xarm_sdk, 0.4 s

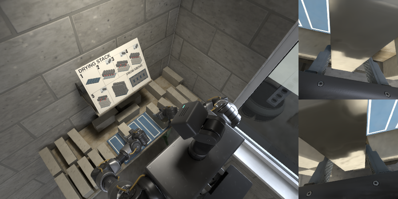R 482 -298 801, 62 0 -78, 0 100 0, 60. L 482 -16 811, 62 0 -78, 0 100 0, 60. Base. Camera 29 297 2068, 38 -41 -83, -67 -74 5
right.set_servo_cartesian([481.9, -297.8, 801.0, 179.9, 38.4, 179.8])
right.set_gripper_position(463)
left.set_servo_cartesian([481.5, -16.3, 811.0, 179.9, 38.3, -180.0])
left.set_gripper_position(463)
base.move(0.0, 0.0, 0.0)

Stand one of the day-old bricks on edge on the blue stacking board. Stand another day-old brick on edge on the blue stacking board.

right.set_servo_cartesian([478.0, -295.9, 796.3, 179.9, 38.7, 179.8])
right.set_gripper_position(386)
left.set_servo_cartesian([477.2, -18.9, 799.8, 180.3, 38.7, -179.7])
left.set_gripper_position(386)
